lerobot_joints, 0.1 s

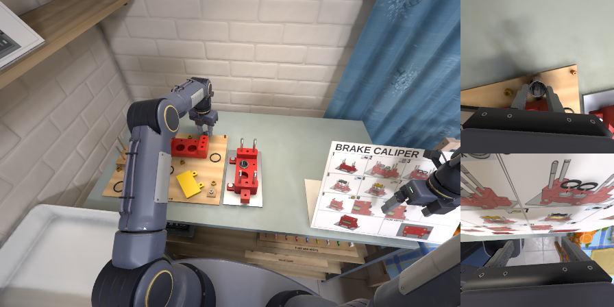R joints -23 20 -62 102 1 56 -42, 382 -419 963, 0 0 -100, 12 -99 0, 100. L joints 0 62 -7 45 -15 71 -11, 658 253 868, 0 0 -100, -20 -98 0, 36. Torso joints 493. Base. Head 12 50. Camera 49 15 1502, 62 13 -77, 20 -98 0
{"right_j1.pos": -23.5, "right_j2.pos": 20.1, "right_j3.pos": -61.6, "right_j4.pos": 101.7, "right_j5.pos": 1.4, "right_j6.pos": 56.3, "right_j7.pos": -42.2, "right_grip.pos": 91, "left_j1.pos": 0.5, "left_j2.pos": 62.3, "left_j3.pos": -6.7, "left_j4.pos": 45.5, "left_j5.pos": -15.1, "left_j6.pos": 71.5, "left_j7.pos": -10.6, "left_grip.pos": 33, "t1.pos": 493.1, "forward.pos": 0.0, "left.pos": 0.0, "turn_left.pos": 0.0, "pan.pos": 11.6, "tilt.pos": 50.3}

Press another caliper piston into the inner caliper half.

{"right_j1.pos": -23.5, "right_j2.pos": 20.1, "right_j3.pos": -61.5, "right_j4.pos": 101.7, "right_j5.pos": 1.4, "right_j6.pos": 56.3, "right_j7.pos": -42.3, "right_grip.pos": 91, "left_j1.pos": 0.3, "left_j2.pos": 61.9, "left_j3.pos": -6.6, "left_j4.pos": 45.2, "left_j5.pos": -15.1, "left_j6.pos": 72.2, "left_j7.pos": -10.7, "left_grip.pos": 0, "t1.pos": 493.2, "forward.pos": 0.0, "left.pos": 0.0, "turn_left.pos": 0.0, "pan.pos": 11.7, "tilt.pos": 50.3}
